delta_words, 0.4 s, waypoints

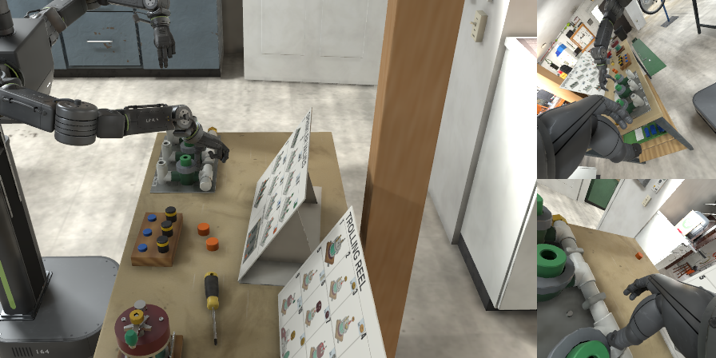R -168 929 1448, -1 100 0, 89 1 46, 64, tips 13 3 105, 20 79 106, 5 80 105, -8 34 55, -18 33 50. L -357 793 1859, 1 100 0, -29 0 96, 31, tips 13 -17 105, 20 -61 105, 6 -61 105, -9 -34 55, -18 -32 50. Base. Camera 995, 0 56 83, 100 -1 0

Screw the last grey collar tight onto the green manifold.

R left 56 up 1 near 13 tipaway 0 open 6t500494499i500500500m500500500r500500500l501500499 L near 1 tipaway 0t500500500i500501500m500500500r500500499l500500500 B500500500
